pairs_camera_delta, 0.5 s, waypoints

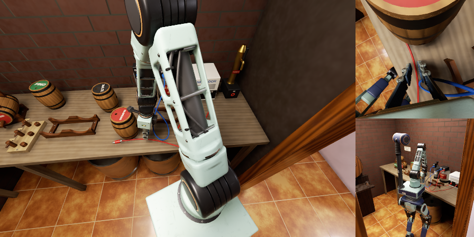R -174 88 756, -17 62 77, 7 -77 63, 21. Base. Head -26 52. Camera 700, 0 -62 -78

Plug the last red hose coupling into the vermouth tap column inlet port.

position x=-6 y=+20 z=+24 rotation rx=+0.0 ry=+0.2 rz=+0.4 | base forward=+0 left=+0 turn_left=+0.0 | head pan=+0.1 tilt=+0.0
